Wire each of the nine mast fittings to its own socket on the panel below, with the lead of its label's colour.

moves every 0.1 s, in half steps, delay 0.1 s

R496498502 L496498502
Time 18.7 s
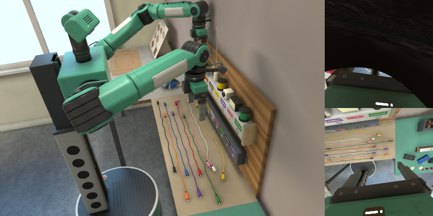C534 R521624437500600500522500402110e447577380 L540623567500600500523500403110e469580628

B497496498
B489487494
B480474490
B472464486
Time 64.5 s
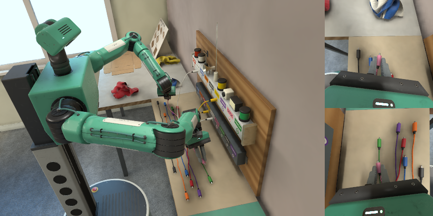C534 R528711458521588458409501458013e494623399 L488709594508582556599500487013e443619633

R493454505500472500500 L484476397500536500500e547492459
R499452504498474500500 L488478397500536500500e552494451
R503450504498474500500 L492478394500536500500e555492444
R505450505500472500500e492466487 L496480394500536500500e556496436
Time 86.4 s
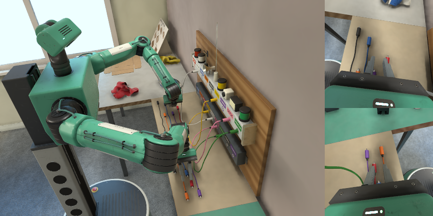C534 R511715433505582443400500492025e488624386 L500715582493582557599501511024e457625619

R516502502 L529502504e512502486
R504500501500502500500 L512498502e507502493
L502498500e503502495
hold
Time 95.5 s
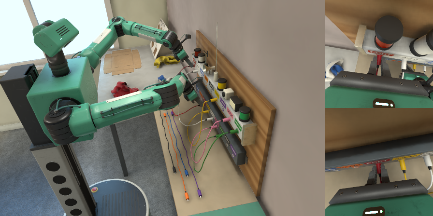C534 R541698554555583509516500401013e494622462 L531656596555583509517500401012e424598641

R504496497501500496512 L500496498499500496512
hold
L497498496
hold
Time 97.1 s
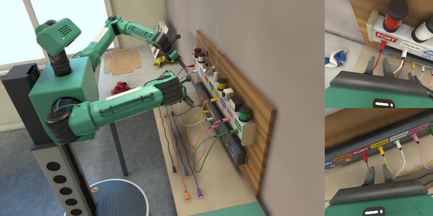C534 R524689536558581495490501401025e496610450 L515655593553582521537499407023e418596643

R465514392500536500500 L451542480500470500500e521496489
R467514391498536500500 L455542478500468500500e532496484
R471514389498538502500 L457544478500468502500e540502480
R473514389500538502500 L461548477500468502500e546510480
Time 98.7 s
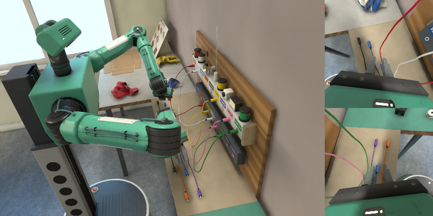C534 R505703443523582447408501461025e488617387 L488701573514582555597500476020e455614620

R507530402500534500500 L486554470500470500500
R520536410500532500500 L499546476500470500500
R536538424498526500500 L514540484498470500500
R553528458498516500500e503510504 L528526496498474500500
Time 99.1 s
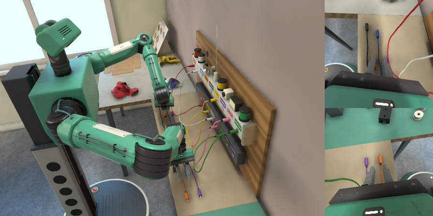C534 R508711422508582444401500486025e481621374 L487712567500582557600500500020e462623613

R560518494 L533512506500480500500
R548508510 L527504508
R527504508 L517502504500496498500
R510500503500500498500
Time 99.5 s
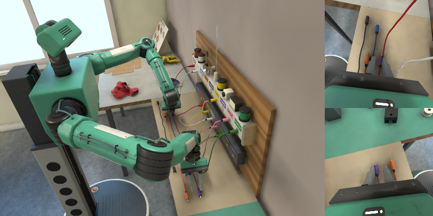C534 R519715420505582443400500490025e483622378 L494715568492582557599501512020e463625611

L500498500
hold
hold
hold
hold
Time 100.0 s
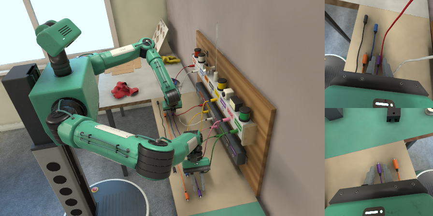C534 R520715420506582443400500491025e484622379 L494715568493582557599500513020e463625611

R499496504 L499498504
hold
hold
hold
R498506498502496500500 L478498505
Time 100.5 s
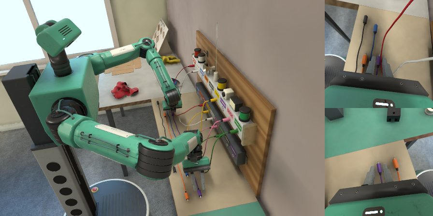C534 R520715420506582443400500491025e484622379 L494715568493582557599500513020e463625611

R498512498502494500500 L463498511498498502500
R498514498 L465506527e485498520
R498512500 L477514539
R498510498 L491516540
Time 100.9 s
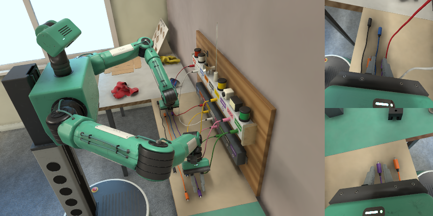C534 R520718420507582443401500488025e484624379 L488716572492582556599501514020e459625617

R498508498 L506514529500500500504
R498506498 L521510517
R500506500 L529506508
R500502500 L522504497
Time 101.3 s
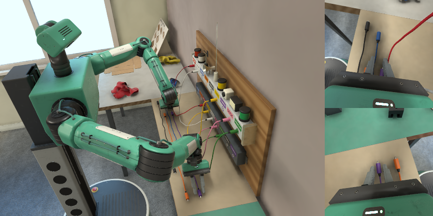C534 R520720419507582443401500488025e484625379 L491719578491582556599501514024e458626618

R498498500500500500476 L510502485
L504502471
L503500463
L503500465
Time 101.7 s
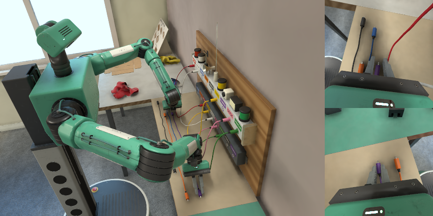C534 R520720419507582443401500488013e484625379 L494720574491582556599501514024e461628614

L502500473e517502476
R498498500 L500500486
hold
L496500501
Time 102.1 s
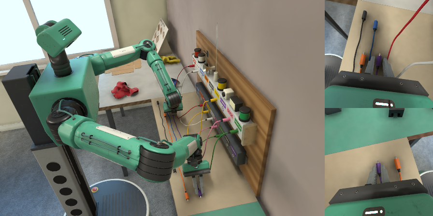C534 R520720419507582443401500488013e484625379 L495720569491582556599501514024e464628610

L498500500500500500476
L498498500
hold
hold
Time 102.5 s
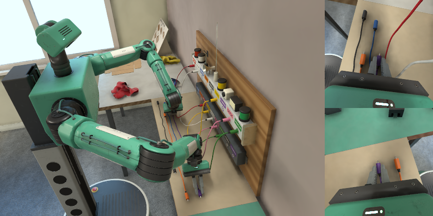C534 R520720419507582443401500488013e484625379 L495720569491582556599501514012e464628610

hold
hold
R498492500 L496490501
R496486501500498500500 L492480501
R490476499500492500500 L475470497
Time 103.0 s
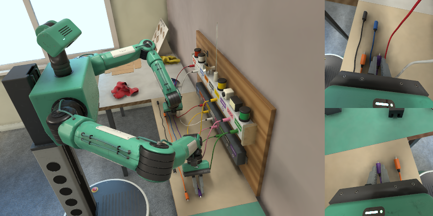C534 R520719419507582444401500487013e484624378 L494719569491582556599501514012e463627611

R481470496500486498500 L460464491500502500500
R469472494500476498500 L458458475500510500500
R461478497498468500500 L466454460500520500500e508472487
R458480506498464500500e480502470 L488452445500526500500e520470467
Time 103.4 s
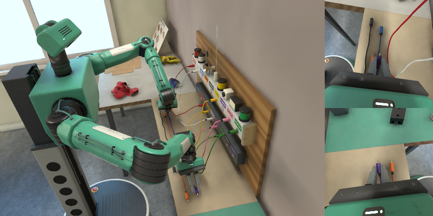C534 R514714419518582445404501471013e480620373 L486710564496582556600501506013e463622612

R462480517500464500500e483508478 L508448438500528500500e525466458
R468480529500464500500e493500491 L517446435500530500500
R473476538500462500500 L519446435500530500500
R478474543500462500500 L520446437500530500500
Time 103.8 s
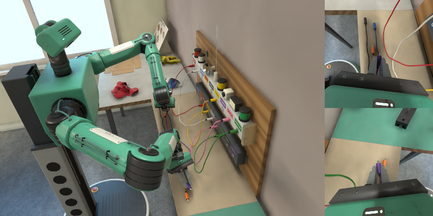C534 R508710424532582452417501445013e477620370 L490699550509582556599501483012e468615602

R482474545498464500500 L520448437500530500500
R486474546498464500500 L522448437500530500500
R494470545500462500500 L526448436500528500500
R506468544500462500500 L526448436500528498500e512466454
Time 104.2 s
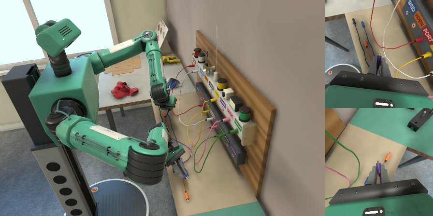C534 R505704434544581463435500424013e479617372 L495688536521582553592501462012e471608593

R517470538500464500500 L525450434500530498500e510466454
R534476530500464500500 L527450434500530498500e508470456
R543482522500462500500 L530452435500530500500e506474459
R549488516500462500500e480504474 L532452435500530500500e505474463
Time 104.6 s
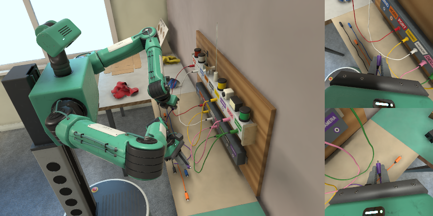C534 R512699440553582476459500409013e477612371 L501677521533582547582501442012e473601583

R552492511500462500500e478514469 L534454435498530500500e505480461
R552494511502464498500 L536454435498530498500e503482463
R550494511502464498500 L538456436500530498500e503484463
R548496512500462500500 L540460438500530500500e503486463
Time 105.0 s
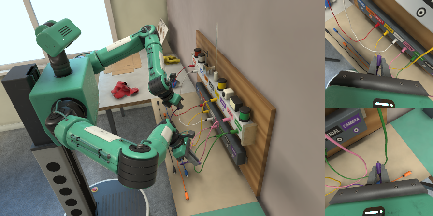C534 R524698443557581492486500401013e473614365 L509668506542582538566500425012e474596575

R548496514500462500500e488508487 L544462438500530500500
R550498513500466498500e490520485 L548464439500530498500
R550498511500470500500 L550466439498530498500
R548498512500480500500 L555470442498528500500
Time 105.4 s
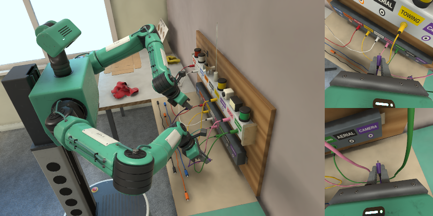C534 R535698445557582506512500401013e471615363 L520660492550582527548500412012e474594567

R548496512500490498500 L559474446500528500500
R548498512500496500500 L562480449500530498500
R548498510 L565484455500530498500e506512471
R542498508 L562490467498528498500e505510479
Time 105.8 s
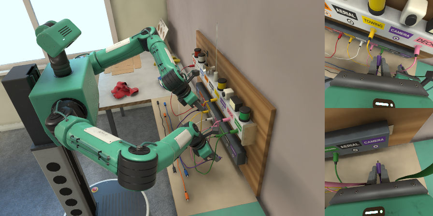C534 R546698447557582509516500401013e474615367 L534656480554582516528500404012e475596560

R533498508 L554494479498524498500
R521496505 L535496491500516498500
R511496505 L520496501
R504496501 L509498505500502500500
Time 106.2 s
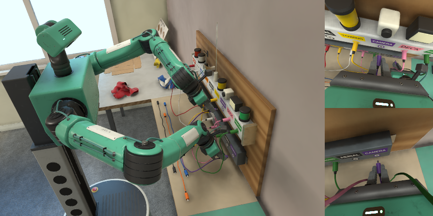C534 R552698448557582509516500401013e477615370 L543655477557582509516500401012e476598558

hold
hold
hold
hold
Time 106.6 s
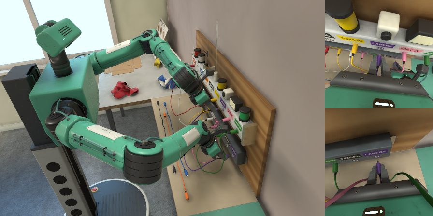C534 R552698448557582509516500401013e477615370 L544655477556582509515500401012e476598558

hold
hold
hold
hold
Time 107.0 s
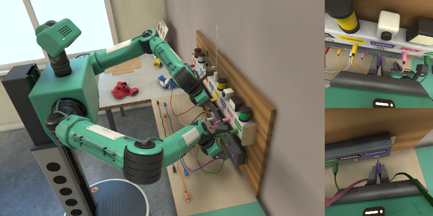C534 R552698448557582509516500401013e477615370 L544655478556582509516500401012e476598558

L496496503
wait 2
L496498501
hold
R500498502 L500500502
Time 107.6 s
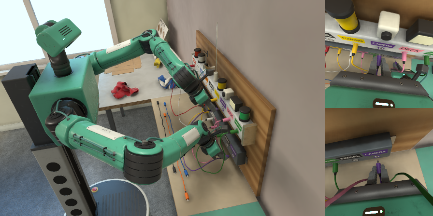C534 R552698448557582509516500401013e477615370 L544655477556582509516500401012e476598558

R505498503 L508500503
R507498505 L514500502
R509498505 L514498502
R511498505 L510498503
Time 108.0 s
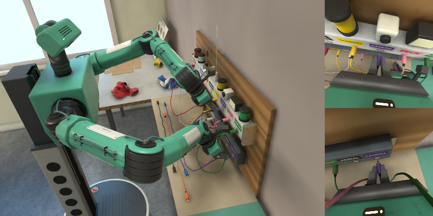C534 R554698448557582509516500401013e478615371 L547655478556582509516500401012e476599558

R511498505 L508496503
R511496505 L511496505
R515496504 L515498506
R519496505 L519498505
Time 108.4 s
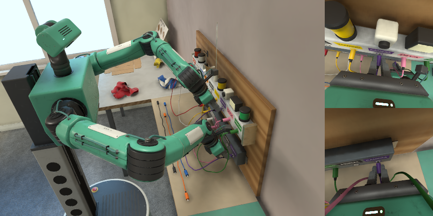C534 R557698449557582509516500401013e479615373 L549655478556583509516500401012e477600557

R523496505 L523496505
R523496505 L523496505
R523496505 L521496505
L523496505
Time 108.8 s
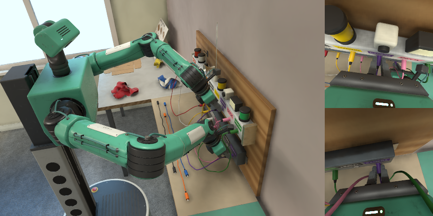C534 R558698449556583509516500401013e480615375 L550655478555583509516500401012e477602555

R523496505 L523496505497500494500
hold
hold
L523496505499500494500
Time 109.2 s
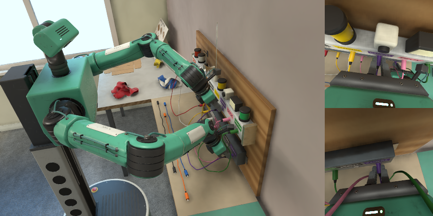C534 R558698449555583509516500401013e480615375 L550655478554584509516500401012e477602555

hold
hold
R517498504 L515498504
R511496505 L506498503
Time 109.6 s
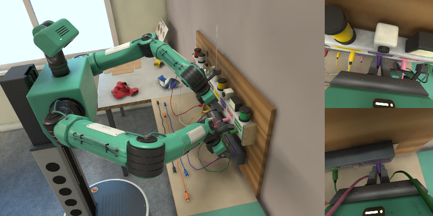C534 R558698449555583509516500401013e480615375 L550655478554583509516500401012e477602555

R506496503 L500496502
R505496503501498496512 L498496502499500496512e498492500
R505496503 Le498492498
hold
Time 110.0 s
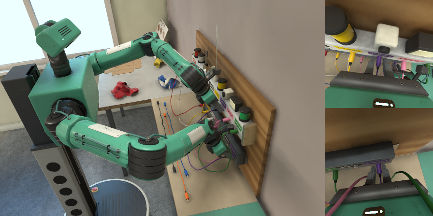C534 R559698449557582510517500401025e480615374 L551656478556583509516500401024e477600556

hold
R494496501 L492494501
R492494499 L488490500
R490490499 L480482499
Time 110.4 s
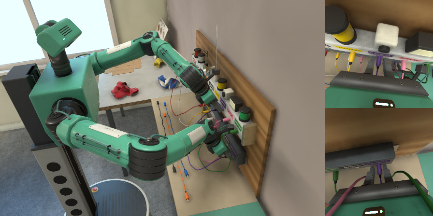C534 R558698449557581510517500401025e479615373 L550655478556582509516499401024e477599557

R482482498 L466468501500494500500
R473474498e491484491 L450458507498488500500
R461476495 L433468525498478500500
R453484494498502500500 L426486548500470500500e490474530
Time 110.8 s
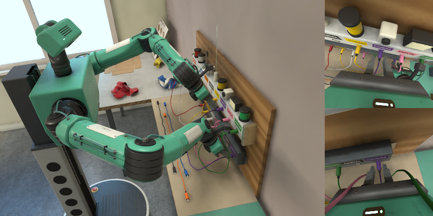C534 R553694448557581510517500401025e476612370 L540648480555582513525499403024e475594560

R451492493498508500500 L432512566500466500500e493486535
R451496493500514500500 L444530574500466500496e495498541
R450498491500524500500 L448544578500466502500e498510545
R450498489500534502500 L452548577500466502500e499516540
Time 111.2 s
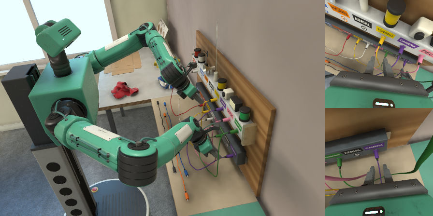C534 R542693446558581503506500400025e474612367 L527653495550582526548499412020e473592569

R450498487500538500500 L454550577500466502500e501520538
R448498487500540500500 L454550575500466502500e501522536
R447498485500540500500 L453552573500466500500e501526534
R447500483500538500500 L455554571500466500500e499528538
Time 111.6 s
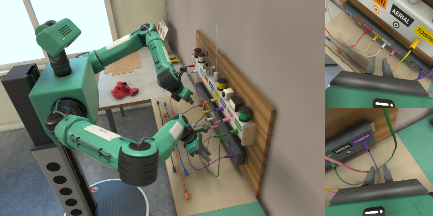C534 R531693443556582487476500403025e475613368 L517665511542582538569499427020e473596578

R449500481500538500500 L455554573500466502500e499528536
R451502478498540500500 L455554571500466502500e497530539
R452506474498540502500 L455556571500466500500e497534539
R456508470500538502500 L455556571500466500500e495534539
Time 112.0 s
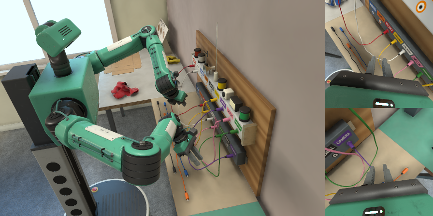C534 R521694438550582471449500414025e476614369 L508677526530583547585499447020e472602587

R461512465500538500500 L455556571500466500500e493534539
R467518462500540500500 L455556567500466500500
R473522461500540500500 L455554567500466502500
R475526461498540500500 L455556569500466502500
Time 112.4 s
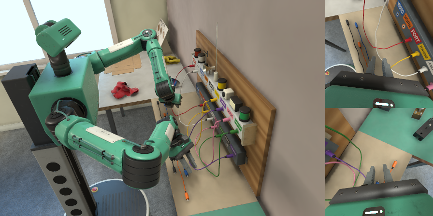C534 R514698429539582458426501432025e476618368 L499689541517583554596500471020e470610596

R477530463498540500500 L455558569500466500500
R477530465500538500500 L455556567500466500500e482534543
R479534466500538500500 L454556565500466500500
R480534470500538500500 L456556561502468500500
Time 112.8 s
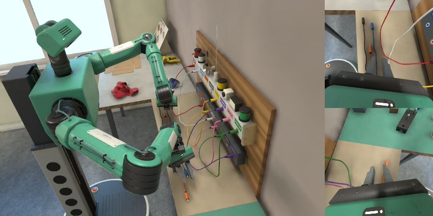C534 R509706421525582448410500457025e475623367 L489702555502583556600500496020e466618606

R485530480500534500500 L464548549500472500500e477554541
R488526487498530500500 L473538538500476500500e463610552
R491520493498524500500 L478530529500480500500e456624548
R494514497500514500500 L483526524500486500500e467588527
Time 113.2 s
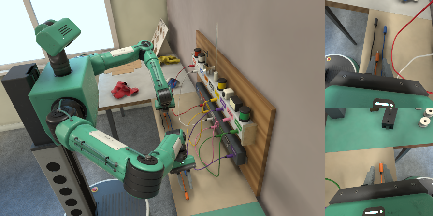C534 R507712418512582443402500479025e476627368 L483712564491582556599500515020e458637617

R498504498 L492512513e485540508
R498502498
hold
hold
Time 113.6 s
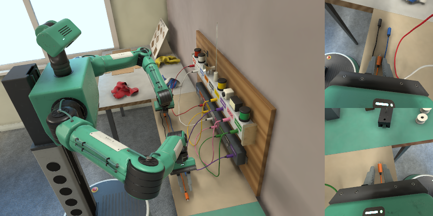C534 R507713417511582444402500481025e476628368 L482713565490582556598500517020e456642619

hold
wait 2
L500500498
L499500496
L500498498
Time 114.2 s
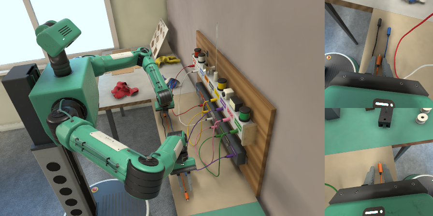C534 R507713417511582444402500481025e476628368 L482713565490582556598500517020e456642618

hold
hold
R496514499500506498500 L499516504
R495530497500510498500 L501532506502502502500
R497530496 L501532506
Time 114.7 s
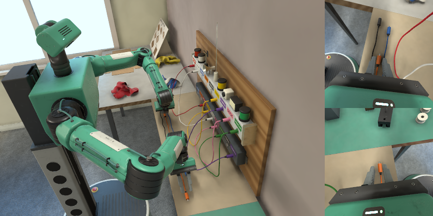C534 R506715417510582443401501484025e477630369 L483716565490582556598500517020e456644618

R498520498500502500500 L498522502
R498514498 L498514502
R498508498e505498505 L498510502
R498504500
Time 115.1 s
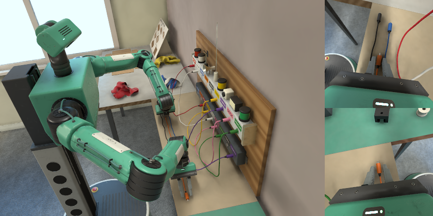C534 R506720416509582443401501486025e477631370 L483720566490582557599501517020e456646617

hold
L496504501498500500500
R498498500500500500476 L496504501498500500480
hold
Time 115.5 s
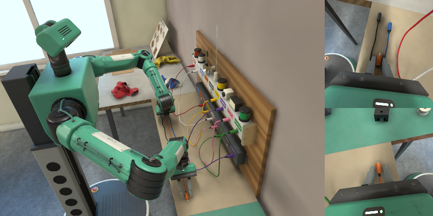C534 R506720416509582443401501485025e477631370 L483721566490582557599500517020e456646617

hold
hold
hold
hold
R498486502 L498496500
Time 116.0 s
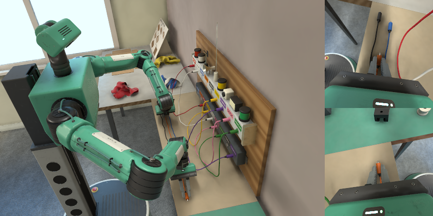C534 R506720416509582443401501485013e477631370 L483721566490582557599500517013e456646617

R499472506 L498490500500502500500
R495456525500496500500 L500478498500508500500
R490446548500490500500 L501466496500516500500
R491440570500478500500 L507458495500524500500e506468501
